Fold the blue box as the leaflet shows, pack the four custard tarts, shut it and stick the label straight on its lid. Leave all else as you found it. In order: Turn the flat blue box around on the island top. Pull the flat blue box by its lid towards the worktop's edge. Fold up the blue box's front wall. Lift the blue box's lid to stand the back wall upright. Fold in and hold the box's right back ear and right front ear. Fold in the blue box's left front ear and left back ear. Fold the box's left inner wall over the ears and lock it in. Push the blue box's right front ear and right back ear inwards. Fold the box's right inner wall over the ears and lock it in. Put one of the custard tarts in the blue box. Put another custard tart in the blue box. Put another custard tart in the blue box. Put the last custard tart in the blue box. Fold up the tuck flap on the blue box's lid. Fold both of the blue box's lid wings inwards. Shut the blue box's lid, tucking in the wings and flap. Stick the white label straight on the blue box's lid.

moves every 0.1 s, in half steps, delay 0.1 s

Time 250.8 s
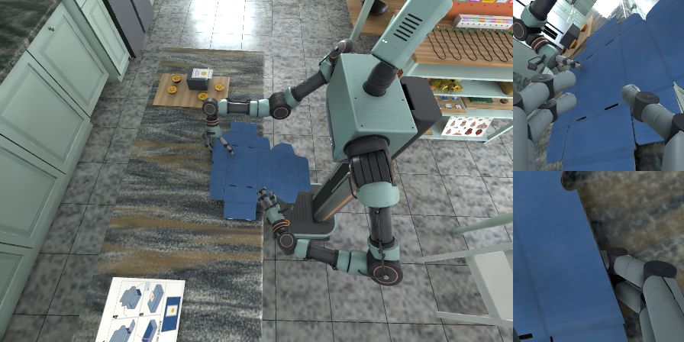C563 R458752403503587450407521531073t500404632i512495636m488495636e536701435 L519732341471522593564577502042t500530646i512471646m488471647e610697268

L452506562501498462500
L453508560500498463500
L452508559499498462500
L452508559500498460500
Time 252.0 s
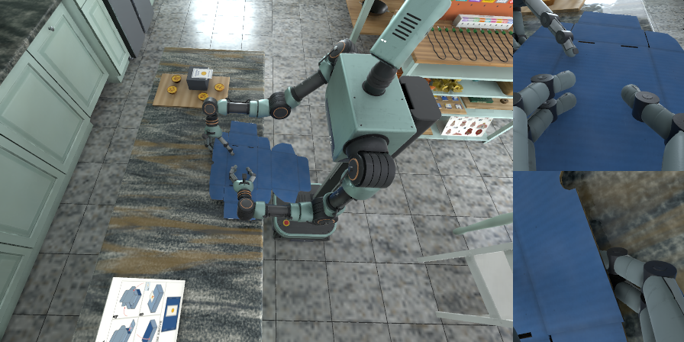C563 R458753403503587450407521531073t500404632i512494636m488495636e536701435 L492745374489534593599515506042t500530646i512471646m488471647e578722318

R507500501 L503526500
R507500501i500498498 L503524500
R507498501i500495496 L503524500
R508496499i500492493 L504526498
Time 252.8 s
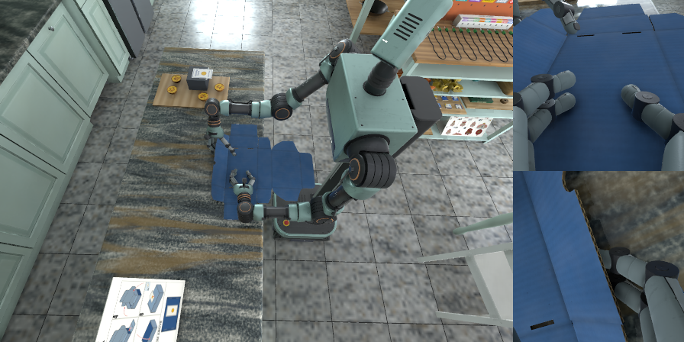C563 R460754403503587450407521531074t500404632i512496637m488495636e537703435 L491754374489533594599516506043t500530646i512471646m488470646e576722319

hold
Ri500491492
Ri500495495 L504518498
Ri500499498 L504522498
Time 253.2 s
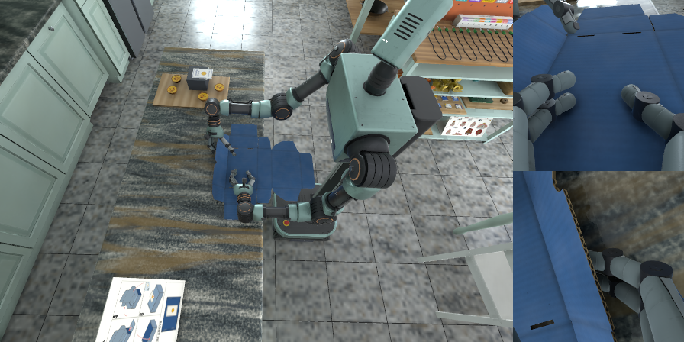C563 R460753403503587450407521531071t500404632i512490633m488495636e537703435 L491754374489533594599516506043t500531646i512471646m488470646e576722319

Ri500503501 L504524498
Ri500505503 L504526498
Ri500505503
Lm500501501
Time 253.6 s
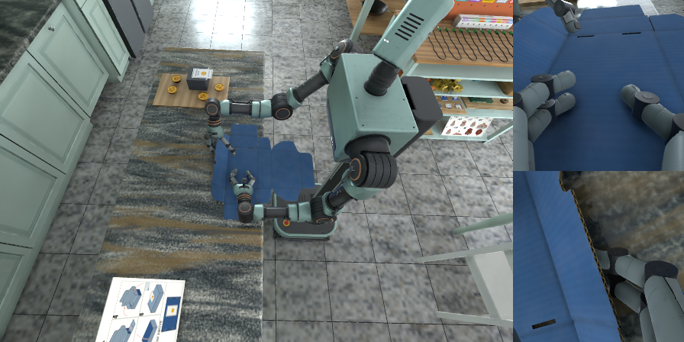C563 R460753403503587450407521531074t500404632i512496637m488495636e537703435 L491754374489532594599516506042t500530645i512471646m488470646e576722319

Ri500497499 Lt500501500
Ri500492496m500498498
Ri500487493
R505492507502496504500i500486491m500497497 L505528497
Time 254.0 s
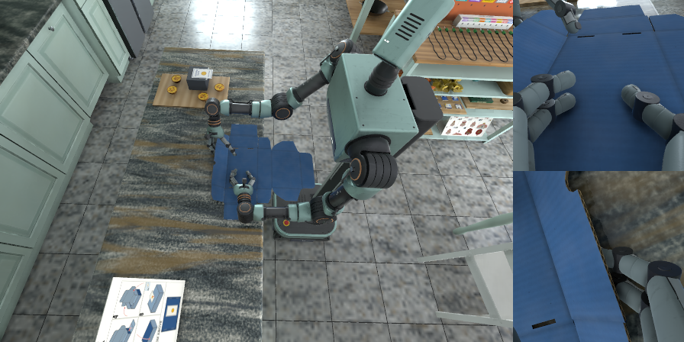C563 R460753403503587450407521531076t500404632i512499639m488495637e537703435 L491754374489532594599516506043t500531645i512471646m488470646e576722319

R513478519508486512500i500486489m500497497
R523470525511478518500i500487490m500499499 L505530497
R530468523511474518500i500490491m500500501
R538472517511474515500i500493493m500501503 Lm500500502
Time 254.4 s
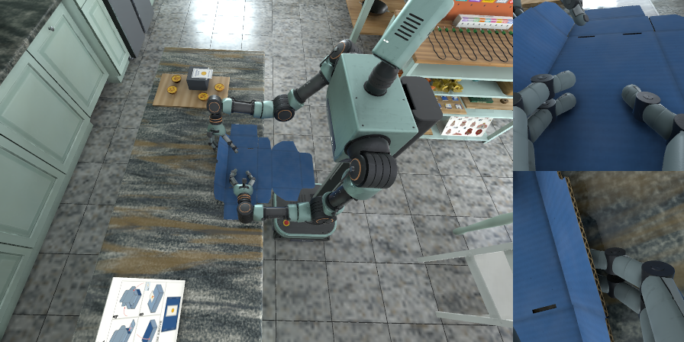C563 R462750406500589454404513524071t500404632i512492635m488493634e541706435 L491754374489532594599516506043t500531645i512471646m488471646e576722319

R543476511508472512500i500496495m500501502 Lt500500501
R544486504505476510500i500499496
R530494502i500501498m500500499
R513498500500496500500i500502500m500499498
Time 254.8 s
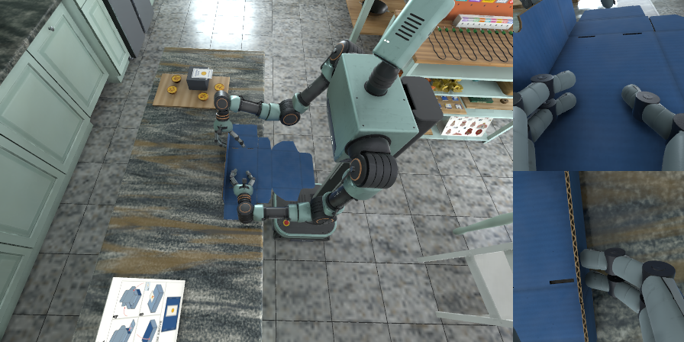C563 R470745408499591459400501506073t500404632i512493634m488495637e548710433 L491754374489532594598516506043t500531646i512471646m488471647e576722318

Ri500502502m500497496
Ri500501503m500495494
R497500500500500500500i500499503m500492493 Lm500500501
Ri500497502m500490493
Ri500495501m500489494
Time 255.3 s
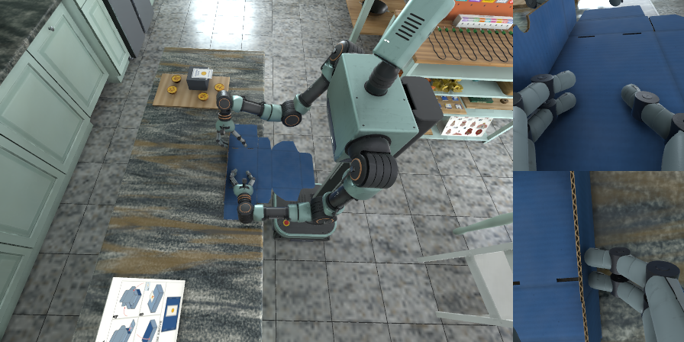C563 R472745408499591459400501505075t500404632i512496637m488497636e549711432 L491754374489532594598516506042t500530646i512471646m488471647e576722318

Ri500494498m500489495
Ri500495496m500490497
Ri500499496m500492498 Lt500500499
R511502502500498500500i500505499m500495499 Lm500500501
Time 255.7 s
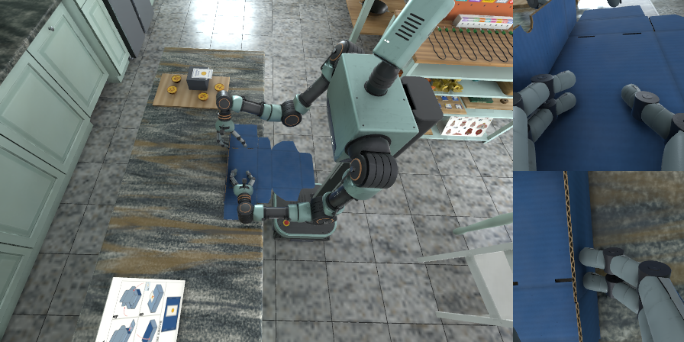C563 R471745408499591459400500505070t500404632i512491637m488492635e549711432 L491754374489532594598516506042t500530646i512471646m488471647e576722318

R526502501500496500500i500504500m500499499 Lm500499500
R527504502501496498500i500503501m500501498 Lm500499500
R516504500m500504499
Ri500500501m500504498 Lm500500501
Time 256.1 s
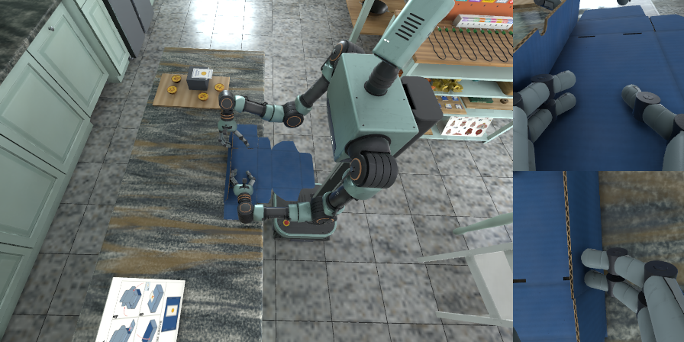C563 R475745408499591460400500502073t500404632i512494635m488495638e551712432 L491754374488532594598516507043t500530645i512471646m488470646e576722318

Rm500501497 Lt500501501
R497502500500500500500m500496495
Rm500492495
Ri500498500m500489496
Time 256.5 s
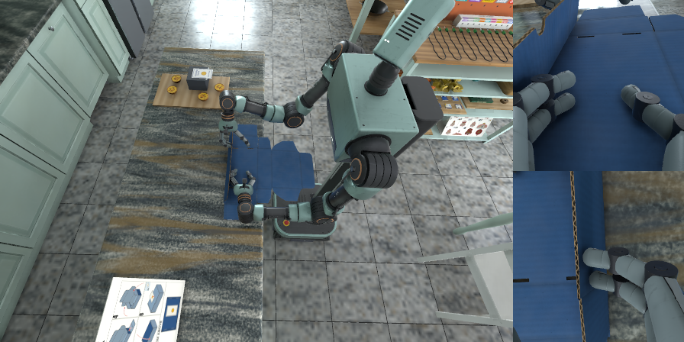C563 R475744408499591460400500502076t500404632i512495636m488499636e552712432 L491754374489532594598516506042t500530645i512471646m488470646e576722318

Ri500497499m500491499
R502502501i500498499m500492500 Lm500501502
R500502500i500500499m500492500
R480506501498504496500i500501500m500493498 Lt500501501
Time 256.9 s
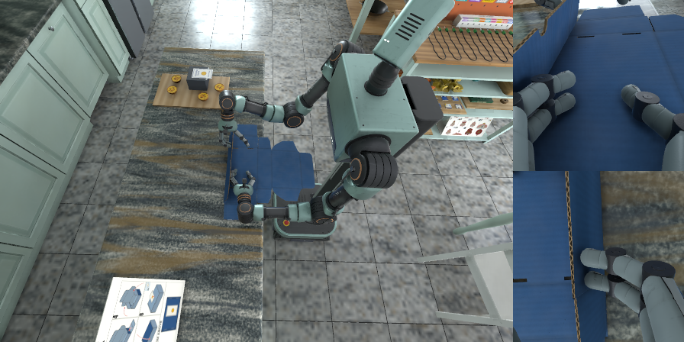C563 R474744408498591460400499502072t500404632i512493636m488494637e551712432 L491754374489532594599516506043t500530645i512471646m488470646e576722318

R456510502497510492500m500494497
R438510505495514490500m500499497
R431508506494514492500m500507500
R430500514490514494500m500508500
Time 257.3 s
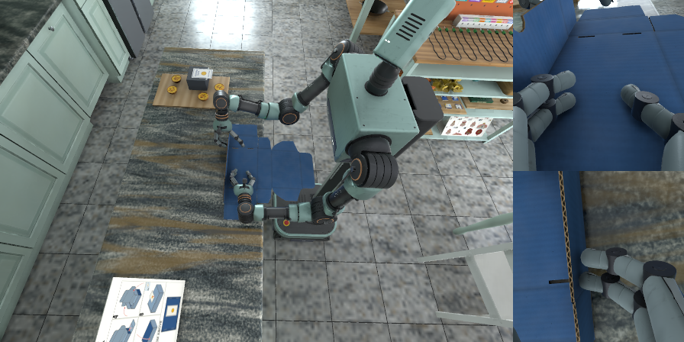C563 R467745408500591458400504508070t500404632i512494636m488489635e544708434 L491754374488532594598516507042t500530646i512471646m488470647e576722318

R434488522484514494500m500509501 Lm500501500
R460464534480506499500m500503501
R489440543478498504500m500499501 Lt500501500
R506426548476492506500
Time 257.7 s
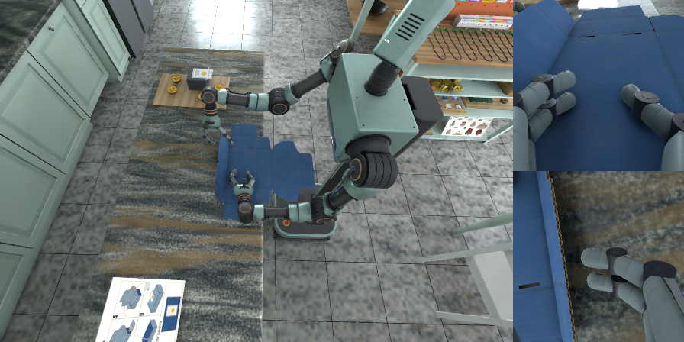C563 R455742412500586448401509515074t500404632i512494636m488497636e533699442 L491754374489532594599516506042t500530646i512471646m488471647e576722318

R512428545478492504500 Lt500501500
R508448531483494504500 Lm500501501
R502482513m500499500
R499500502
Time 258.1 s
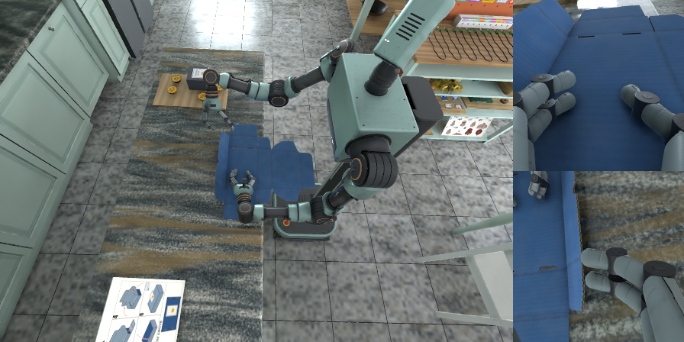C563 R457727421499577436401506509073t500404632i512494636m488495636e534699452 L491754374489532594599516506042t500530646i512471646m488470646e576722318

hold
hold
hold
R496502499
R494504498
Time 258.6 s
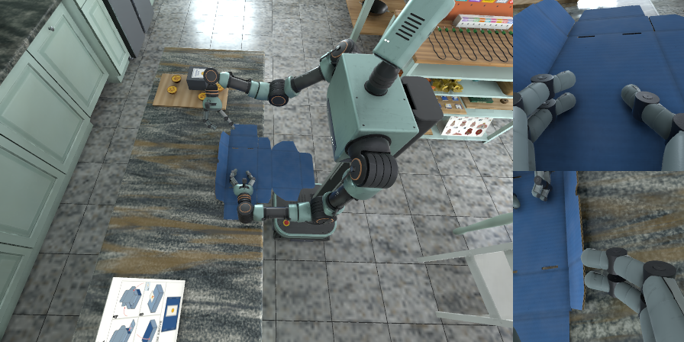C563 R457727421499576436401506508073t500404632i512494636m488494636e534699453 L491754374489532594598516506043t500530645i512471646m488470647e576722318

R493504499
hold
hold
R536502523487500502500t500508505i500509504m500508504 Lt500502500
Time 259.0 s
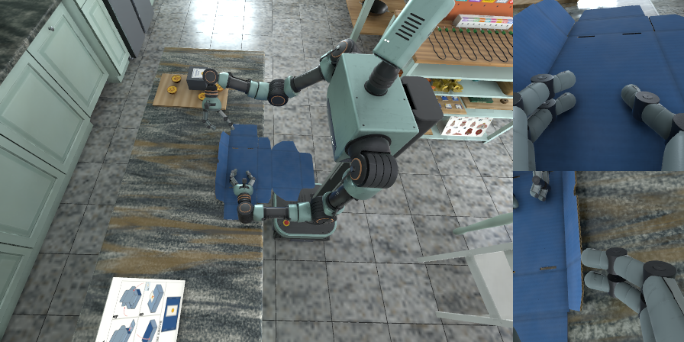C563 R456727421499576436401506508073t500404632i512494636m488494636e534699452 L491754374489532594599516506043t500530646i512471646m488470647e576722318

R576502547473498503500t500517511i500532511m500532510
R595502561468498504500t500518511i500531510m500531510 Lt500501500
R597500562468498504500t500515509 Lm500500501
R595500558468496504500t500513505
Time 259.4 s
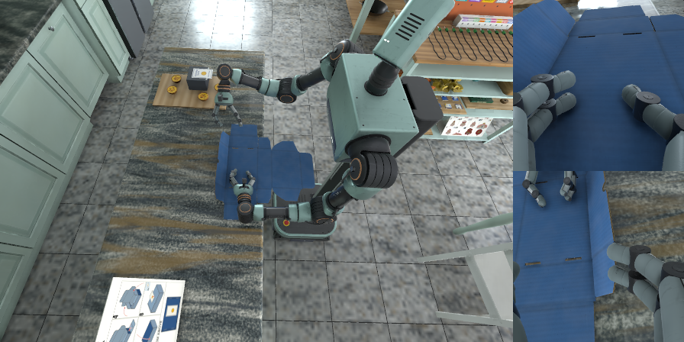C563 R472727430498564423400505507083t500420642i512520646m488520646e547706464 L491754374489532594598516507043t500531645i512471646m488471646e576722318

R593500554468496504500t500512502
R590500554466496502500t500513500 Lm500500501
R590500554466496502500t500515499
R592504553468496507500t500519499
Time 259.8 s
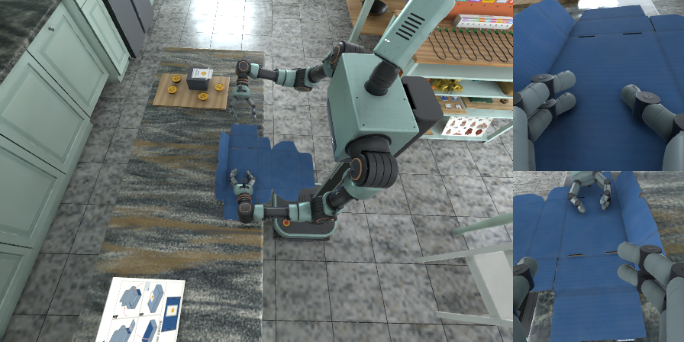C563 R492726442498544410400503503074t500435646i512526646m488526647e569708484 L491754374488532594598516507043t500531645i512471646m488470646e576722318

R591508547471498512500t500520500
R585514536476498522500t500518500
R572520520484498531500t500514500
R560526507490498536500t500512500
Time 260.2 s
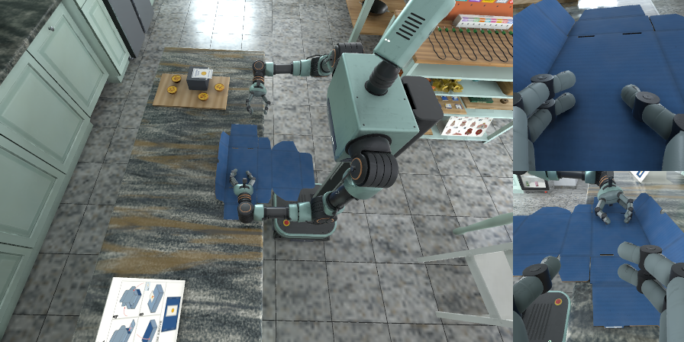C563 R511728450495526404400490502051t500457645i512526646m488526647e589699499 L492754374488532594598516507042t500530645i512471646m488470646e576722318

R549528498494498537500t500512500 Lt500502501m500501501
R538528493498498536500t500502500i500498500m500498500
R535528490501500538500t500509498i500492498m500492498
R532528488501500538500t500502500i500500501m500499500
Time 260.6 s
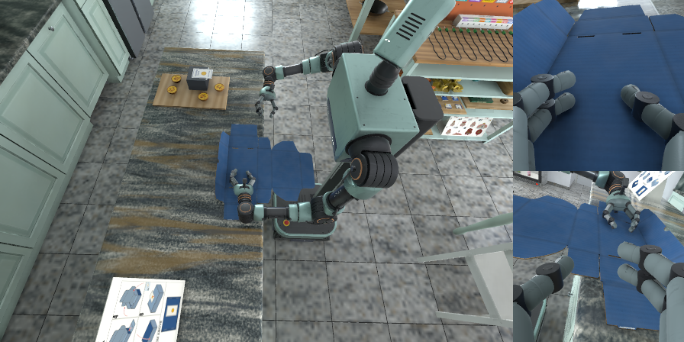C563 R522734450489521403407464502041t500467646i512525646m488525647e601694503 L492754374489532594598516506042t500530645i512471646m488470647e576722318

R530528486501500538500t500510498i500495499m500495499
R527530487501502538500t500502501i500505501m500505501
R527530487503502537500 Lm500502501
R527528487504502538500t500498501 Lt500503501
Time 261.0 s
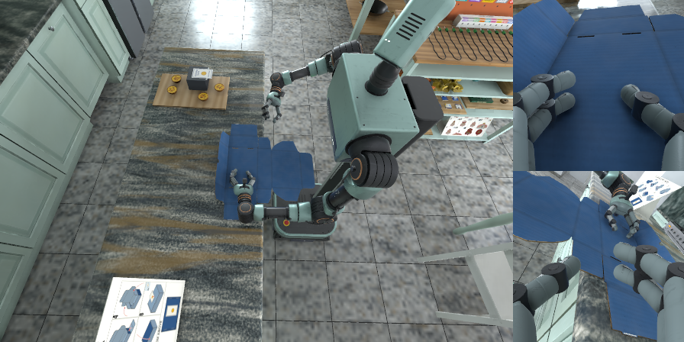C563 R529740448482518403421439503032t500474645i512523646m488523646e608693503 L492754374489532594598516506042t500530645i512471646m488470647e576722318

R527528487504500538500m500502500
R527528487503500537500
R529530488503502537500
R527530487501502538500
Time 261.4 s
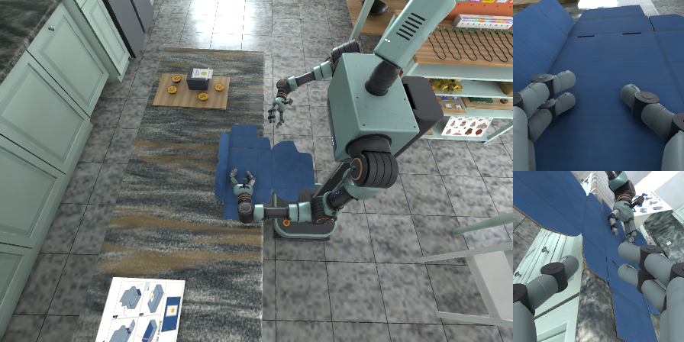C563 R536745445477515404441419502036t500473645i512526646m488526647e615694500 L492754374489532594598516506042t500530646i512471646m488470647e576722318

R527530487503502539500
R527528487504500538500 Lm500502500
R529530488503500537500
R527528487503500537500 Lt500504500
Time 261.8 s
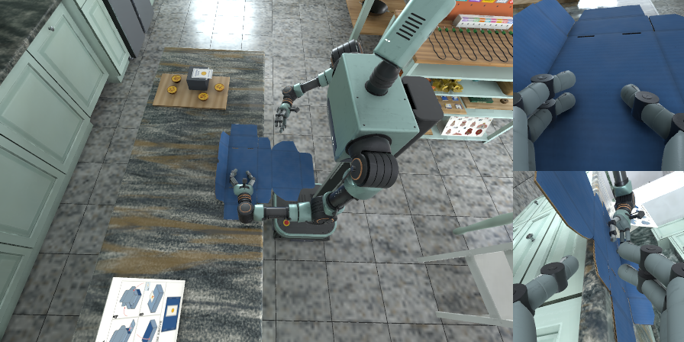C563 R543752442472509404467406501036t500473645i512526647m488526646e620697494 L492754374489532594598516506042t500530646i512471646m488470647e576722318

R526528485503502537500
R527530478503502537500 Lm500503500
R526528467503502537500 Lt500504501
R516518445502500525500
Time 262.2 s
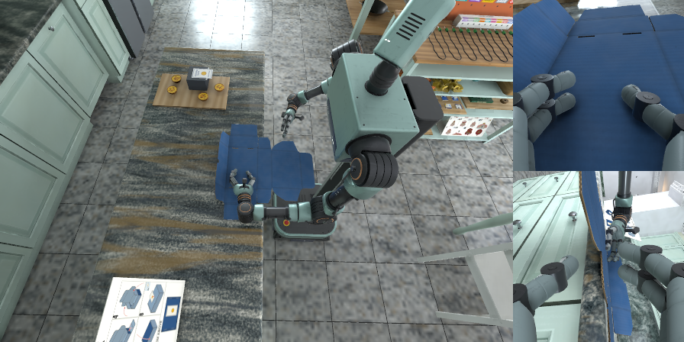C563 R549758438469502405494400499036t500473645i512526647m488526646e624701486 L491754374489532594598516506043t500531645i512471646m488470646e576722318

R506510426502500513500
R498504416502500504500 Lm500503501
R497502418
R497500418
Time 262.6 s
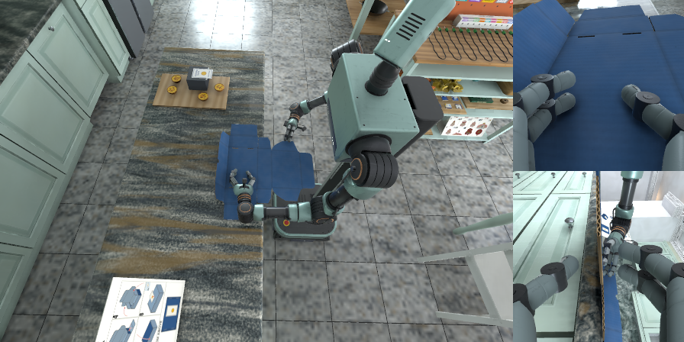C563 R551760423469500405504400499036t500473645i512526647m488526646e628706475 L491754374489532594598516506043t500530645i512471646m488470646e576722318

R494500424
R494500452
hold
R497500500 L504530498
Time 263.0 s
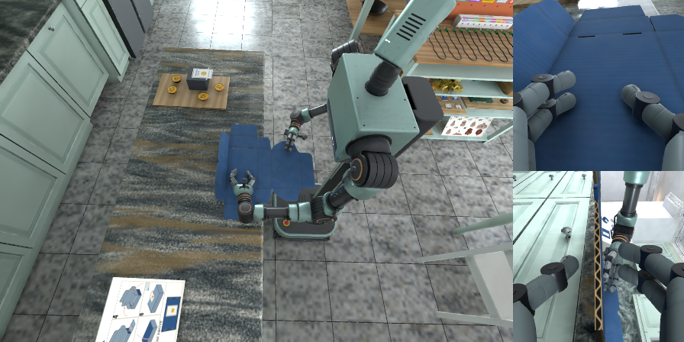C563 R551759410469501405503400498036t500473645i512526647m488526646e630710463 L491754374488532594598516507043t500531645i512471646m488471647e576722319

hold
hold
L504532498
hold
R496500499
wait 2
Lm500502500
hold
R500516500505500507500
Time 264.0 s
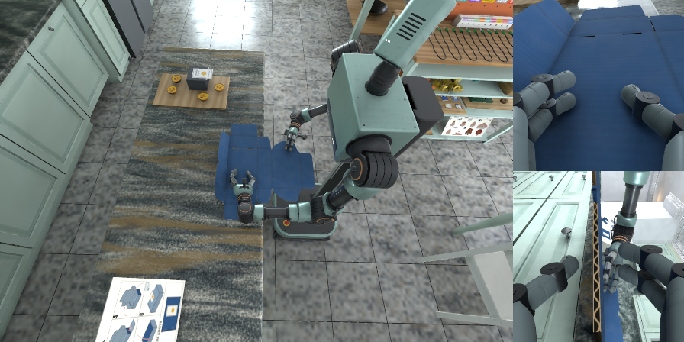C563 R551759410469501405503400498036t500473645i512526647m488526646e630710463 L491754374488532594598516507043t500531645i512471646m488471647e576722318

R505542497513498516500
R508560497520498523500
R504564498523498525500
R496558502526498525500i500499500
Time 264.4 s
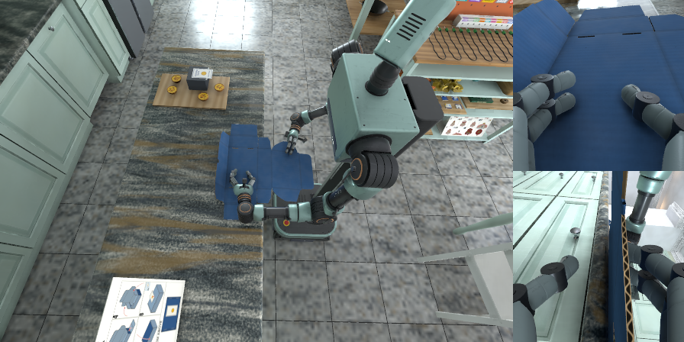C563 R553767410469505405514401490037t500473645i512527647m488527647e629711461 L491754374489532594598516506043t500530645i512471646m488470646e575722318

R486546504529496522500
R476534506530496520500i500498500m500496500
R469530508530494520500m500494499
R468526507530492520500
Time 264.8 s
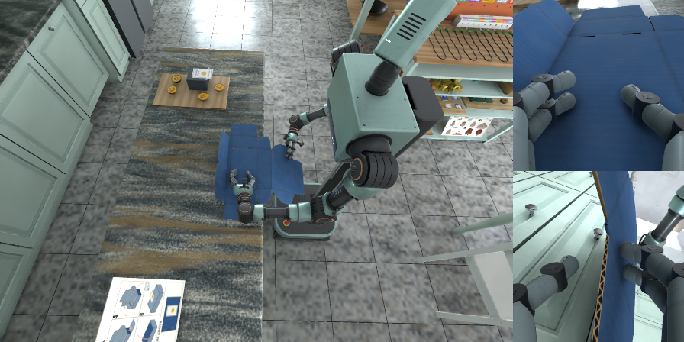C563 R551777410470518406531409472039t500473645i512527647m488530647e626713460 L491754374489532594598516506043t500530645i512471646m488470646e575722318

R466520505531492519500m500492499 Lm500503501
R465518507530492520500m500492499
R462516507530490520500m500491499
R458514506529488522500
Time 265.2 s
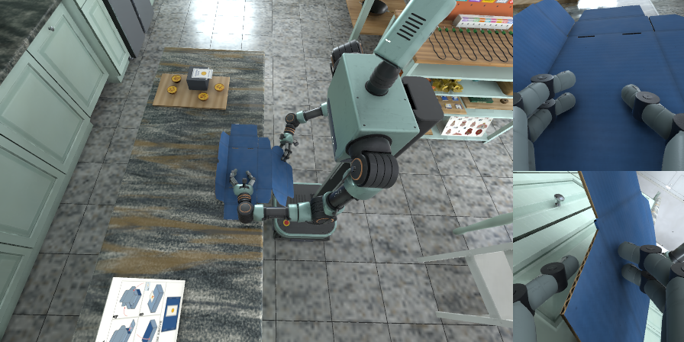C563 R545782412471534410547423456038t500473645i512526647m488529647e624714461 L491754374489532594598516506043t500530645i512471646m488470647e575722318

R456512505526488522500m500491498
R454510505524488521500
R449508504524486521500
R448504502524484521500
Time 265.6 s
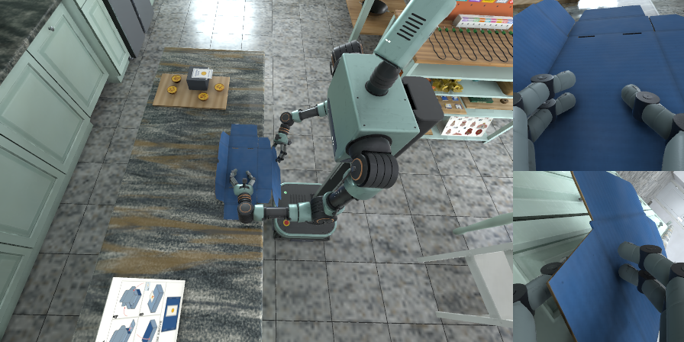C563 R537785413472546416563442448036t500473645i512526647m488527647e619716459 L491754374488532594598516507043t500530645i512471646m488470647e576722318

R446500501523484522500
R457500500520488517500
R477500502509494508500 Lt500504501m500503500
hold
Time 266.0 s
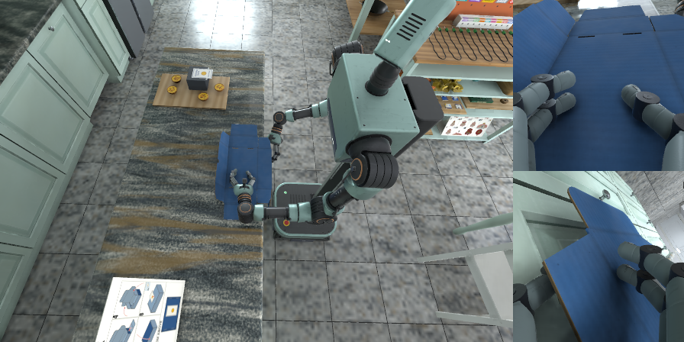C563 R527785414474555421576462448036t500473645i512526647m488525646e613719457 L491754374488532594598516507043t500531645i512471646m488470647e576722318

Rm500496499
hold
R508500499495504493500t500492500i500508500m500506500
R530494499485510484500t500484500i500517500m500517500
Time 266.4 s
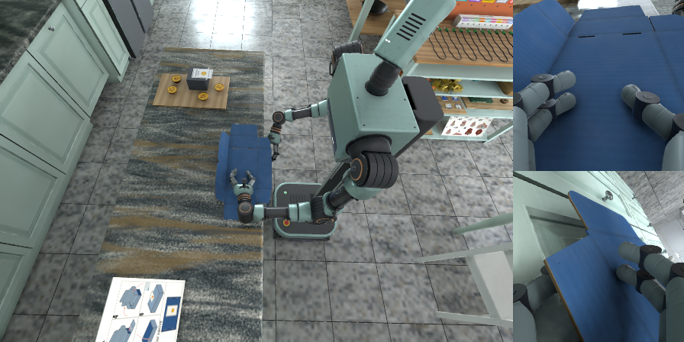C563 R527785414474556421577463448036t500472645i512526647m488524646e613719457 L491754374489532594598516506043t500531645i512471646m488470647e576722318

R545490497477516478500t500476500i500524500m500528500
R551490496473518476500t500478500i500523500m500533498
R548488496473516476500m500528497
R539482497474514475500m500516497
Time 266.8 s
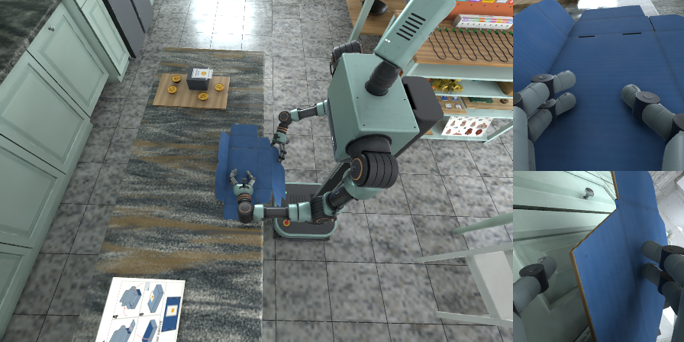C563 R536783413472546416564443448086t500448646i512550647m488554646e619716460 L491754374489532594598516506043t500531645i512471646m488470646e575722318

R531476495474514475500m500499501
R524472494471512475500m500492502
R518470494471510475500m500491502
R515470495471510475500
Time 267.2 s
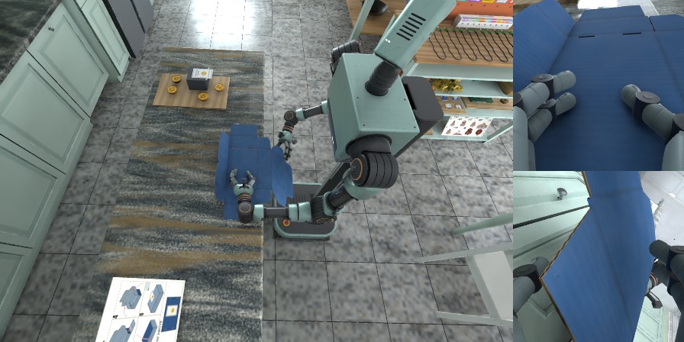C563 R543777412471534410547424456094t500445646i512555647m488558646e625713462 L491754374489532594598516506043t500531645i512471646m488470646e575722318

R511466494473510474500
R501464496474510475500
R484460494477508475500
R464458493480506475500
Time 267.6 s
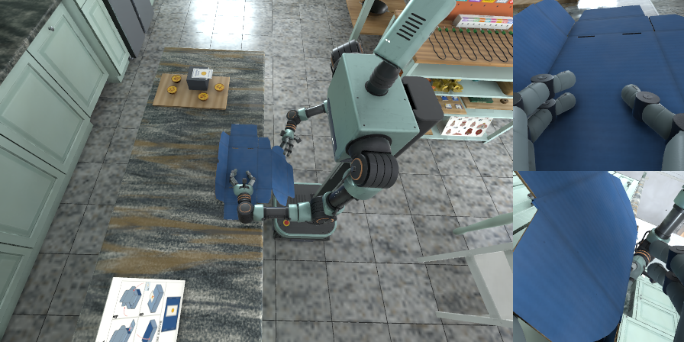C563 R545769411470522407528409470093t500444646i512555647m488555646e628711463 L491754374489532594598516506043t500531645i512471646m488470646e575722318

R450454494481504476500
R447456494483504477500
R446454493483504474500
R446454493483504474500
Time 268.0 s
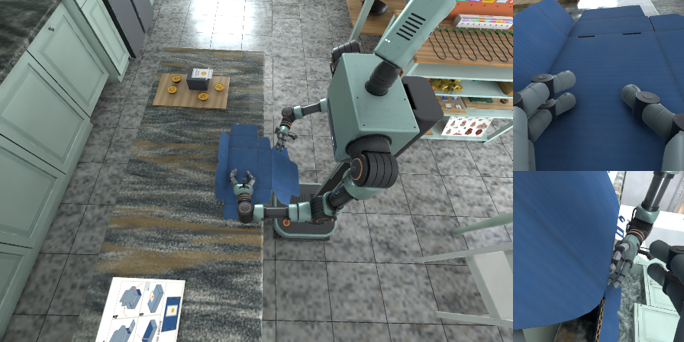C563 R536759409470514406510402482093t500444646i512555647m488555646e624713464 L491754374489532594599516506043t500531645i512471646m488470646e575722318

R450458497481504473500
R459470502481504470500
R469480505483504467500
R474484506485502466500
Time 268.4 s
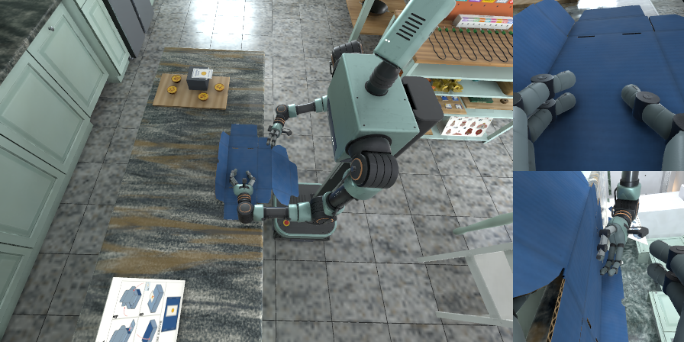C563 R527751409469508405489401495093t500444646i512555647m488555646e618715464 L491754374489532594599516506043t500531645i512471646m488470646e575722318

R475486508483502464500 Lm500503501
R475488508483502464500
R476486506486500464500
R478486504489500464500
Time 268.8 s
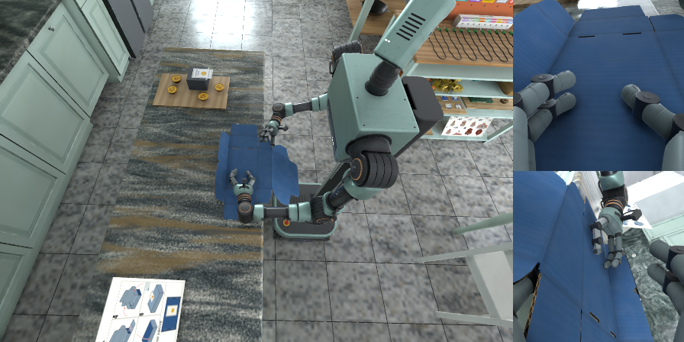C563 R523748410470504405464407507093t500444645i512555647m488555646e614716465 L491754374489532594598516506043t500531646i512471646m488471647e575722318

R478488504489500464500
R475488505489500464500
R475490505490500462500t500503500
R473492503491500461500
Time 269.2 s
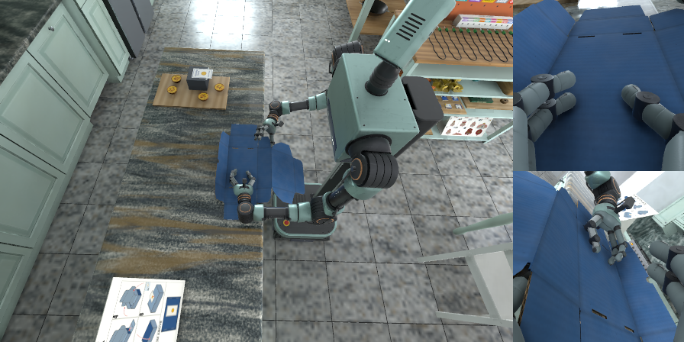C563 R519745411471504404441420514097t500440645i512555647m488555646e610717466 L491754374489532594598516506043t500531646i512471646m488471647e576722318

R473494503491500461500t500506501
R473494503493502462500t500508501 Lt500503501
R472494502493502462500t500509501 Lm500503500
R472496502493502462500t500510501
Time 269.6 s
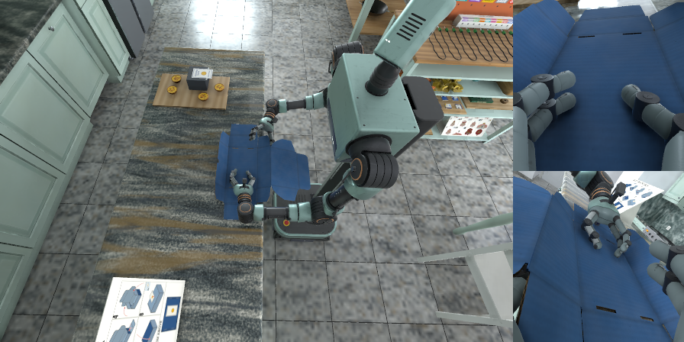C563 R515744412472507404421442519098t500439645i512555647m488555646e607718467 L491754374488532594598516507043t500530646i512471646m488470647e576722318

R470500504494502464500t500511501 Lm500503500
R468502504493502462500t500512501
R468502504494504464500
R468504504494504464500t500513501
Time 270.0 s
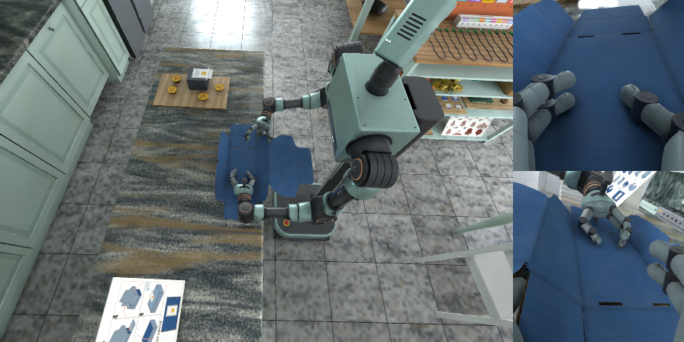C563 R510744413473511404408466522098t500440645i512555647m488555646e603718467 L491754374488532594598516507042t500530646i512471646m488470647e576722319

R466506505496504462500t500514502 Lm500504500
R465510507496504462500t500515502 Lt500505501
R465512507497502463500t500515502 Lm500505500
R466510505497500463500t500513501
